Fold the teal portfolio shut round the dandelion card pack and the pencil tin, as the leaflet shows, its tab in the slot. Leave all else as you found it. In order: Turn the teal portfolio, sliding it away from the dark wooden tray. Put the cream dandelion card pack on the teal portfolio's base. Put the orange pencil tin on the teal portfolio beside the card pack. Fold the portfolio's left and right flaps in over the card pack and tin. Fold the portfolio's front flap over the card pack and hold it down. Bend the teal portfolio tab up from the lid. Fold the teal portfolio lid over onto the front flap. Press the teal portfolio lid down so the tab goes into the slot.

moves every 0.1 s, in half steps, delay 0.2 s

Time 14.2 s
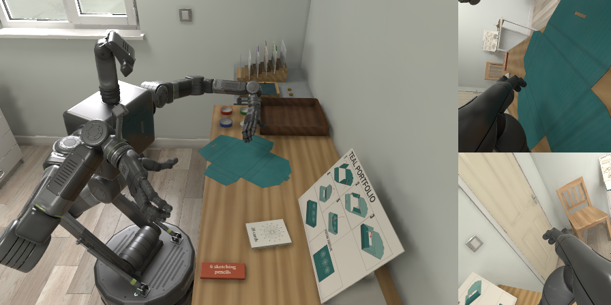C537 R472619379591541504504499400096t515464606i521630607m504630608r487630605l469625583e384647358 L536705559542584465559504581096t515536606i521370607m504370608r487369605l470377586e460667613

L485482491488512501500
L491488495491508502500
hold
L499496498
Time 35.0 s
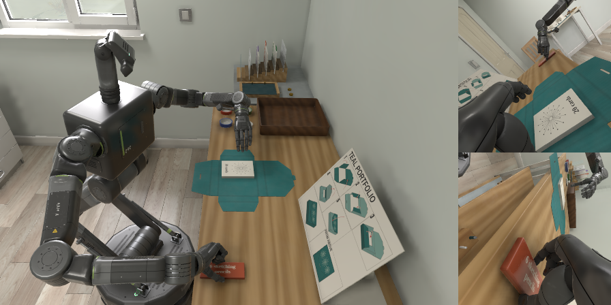C537 R497718389562579499502499600033t515512624i515576625m506544570r490540562l479540556e394672363 L515700531504589455502545589096t515521618i521385619m503384620r487385617l472388596e453684609

L509482587449502506500
Rm500500497r500501497l500501498 L506488561465502504500
R500498500 L502494526484502502500
R500474500m500500497r500501498l500501498
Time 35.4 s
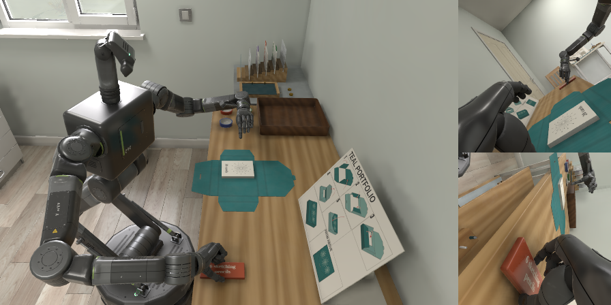C537 R497718389561579499502499600033t515512624i515576625m506544567r490540559l479540554e394672363 L517696548501568427500573568096t515521618i521385619m503384620r487385617l472388596e446694605

R500446500e501474492 Ll500499499
R499446498
Rt502523496m500501498r499501499l500501499
hold
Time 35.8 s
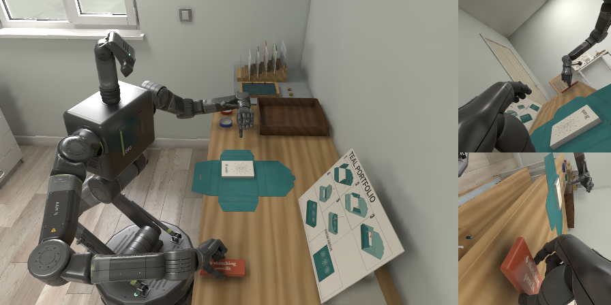C537 R497712389562579499502499600033t515512624i516576625m506544564r490541557l478541552e394670362 L518695549500565424500576565096t515521618i521385619m503384620r487385617l472388597e446696604

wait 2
R500496500
R500498497 L499500498
L500500497
hold
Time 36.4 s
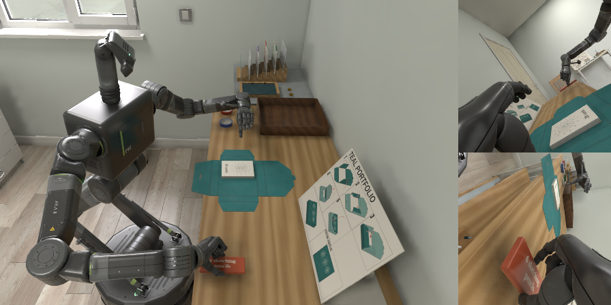C537 R497711389561579499502499600033t515512624i516576625m506545562r490542556l478542551e393668362 L518695549500566424500576566096t515521618i521385619m503384620r487385617l472387596e447696604

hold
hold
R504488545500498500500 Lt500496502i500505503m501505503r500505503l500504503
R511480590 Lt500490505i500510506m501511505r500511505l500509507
